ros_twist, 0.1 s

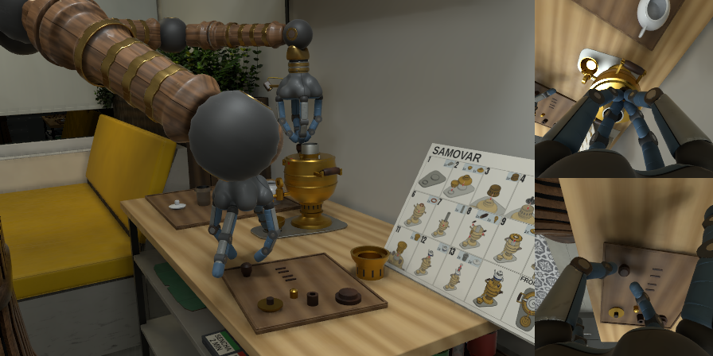R 446 -225 62, 0 0 -100, 70 -71 0, 39, tips 0 -29 179, 146 0 157, 0 30 179, -146 0 157. L 766 70 253, 0 0 -100, 31 95 0, 7, tips 0 13 179, 13 0 179, 0 -14 179, -13 0 179. Base. Camera 38 -1150 451, 44 87 -22, 89 -46 -4

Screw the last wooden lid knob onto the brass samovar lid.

right_twist: {linear: {x: 0.000, y: 0.000, z: 0.000}, angular: {x: 0.00, y: 0.00, z: 0.00}}
right_gripper: {position: 0.040}
right_thumb: {thumb_x: 0.000, thumb_y: 0.000, thumb_z: 0.000}
right_index: {index_x: 0.000, index_y: 0.000, index_z: 0.000}
right_middle: {middle_x: 0.000, middle_y: 0.000, middle_z: 0.000}
right_ring: {ring_x: 0.000, ring_y: 0.000, ring_z: 0.000}
left_twist: {linear: {x: 0.005, y: 0.001, z: -0.005}, angular: {x: 0.02, y: -0.01, z: 1.83}}
left_gripper: {position: 0.006}
left_thumb: {thumb_x: 0.000, thumb_y: 0.000, thumb_z: 0.000}
left_index: {index_x: 0.000, index_y: 0.000, index_z: 0.000}
left_middle: {middle_x: 0.000, middle_y: 0.000, middle_z: 0.000}
left_ring: {ring_x: 0.000, ring_y: 0.000, ring_z: 0.000}
cmd_vel: {linear: {x: 0.000, y: 0.000}, angular: {z: 0.00}}
